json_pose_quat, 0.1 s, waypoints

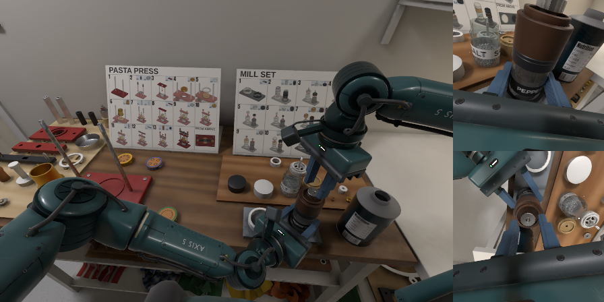R 330 -274 170, 0 0 -100, 100 5 0, 33. L 329 -276 55, 42 -89 -18, -90 -43 0, 51. Base. Camera 111 -22 493, 74 -20 -64, -26 -97 0
{"right": {"position": [0.330, -0.274, 0.170], "rotation": [0.001, 0.688, 0.726, -0.001], "gripper": 0.033}, "left": {"position": [0.329, -0.276, 0.055], "rotation": [0.344, 0.649, -0.409, 0.542], "gripper": 0.051}, "base": [0.000, 0.000, 0.000]}

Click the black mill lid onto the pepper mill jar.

{"right": {"position": [0.341, -0.267, 0.179], "rotation": [0.000, 0.688, 0.726, -0.001], "gripper": 0.069}, "left": {"position": [0.329, -0.275, 0.055], "rotation": [0.344, 0.650, -0.407, 0.541], "gripper": 0.041}, "base": [0.000, -0.001, 0.000]}
